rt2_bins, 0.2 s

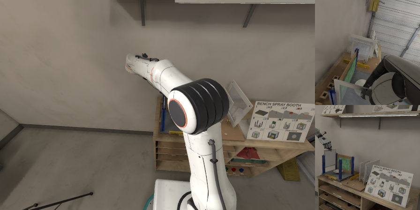R 650 168 347, 37 -6 -93, -11 -99 2, 0, tips 22 57 176, 23 77 178, 9 64 89, -14 61 79, -31 60 72. Base. Camera 24 165 821, 72 6 -70, 8 -100 0

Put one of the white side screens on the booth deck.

0 127 128 102 128 128 128 255 128 128 128 128 128 128 128 128 128 128 128 128 128 128 128 128 128 128
